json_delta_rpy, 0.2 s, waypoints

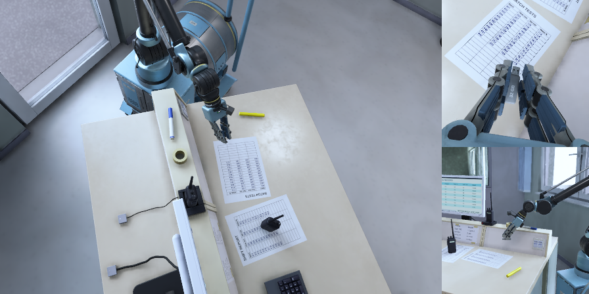R 475 544 875, 19 54 -82, 94 -33 0, 18. Camera 1008 709 1983, -40 -12 -91, -53 84 12

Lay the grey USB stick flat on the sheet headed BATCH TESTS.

{"arm": {"position": {"x": 5.1, "y": 46.9, "z": -24.7}, "rotation": {"roll": 0.0, "pitch": 0.1, "yaw": -3.7}, "grip": 0.10}}
